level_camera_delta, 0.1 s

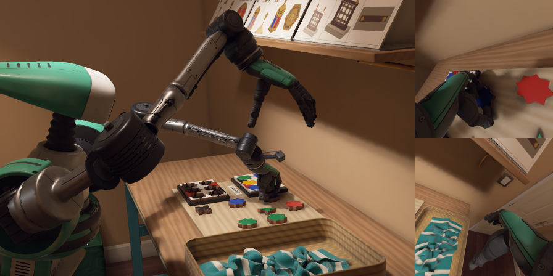R 135 248 1185, 0 100 0, 100 0 -7, 96, tips 15 -12 123, 21 106 124, 4 106 125, -13 107 122, -28 104 102. L 163 619 1767, 0 100 0, -56 0 -83, 27, tips 16 -17 107, 16 -75 108, 6 -43 74, -10 -40 66, -22 -39 60. Base. Camera 636, -1 23 97, 100 6 0

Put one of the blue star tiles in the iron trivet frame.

R500500500 L500501500500500500485t500495498i500505498m500500498r500500498l501500498 B500500500
